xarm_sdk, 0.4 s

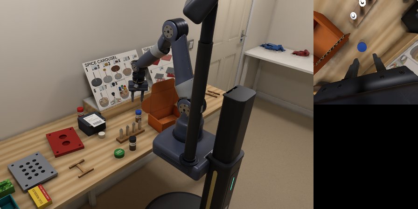R 452 -4 149, 8 -1 -100, 58 81 4, 43. Base. Camera -522 916 902, 57 -65 -50, -73 -68 5
arm.set_servo_cartesian([452.1, -3.9, 148.7, 177.8, 4.0, 144.5])
arm.set_gripper_position(335)
base.move(0.0, 0.0, 0.0)

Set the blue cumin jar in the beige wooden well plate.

arm.set_servo_cartesian([432.9, 3.1, 105.3, 180.4, -0.4, 145.6])
